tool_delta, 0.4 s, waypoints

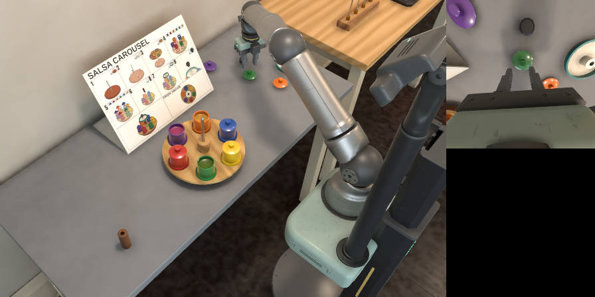R 104 1131 1323, 0 100 0, 90 0 45, 36. Base. Camera 1203, 0 78 63, 100 0 0

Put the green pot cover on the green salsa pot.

R504506502500501501500 B500500500
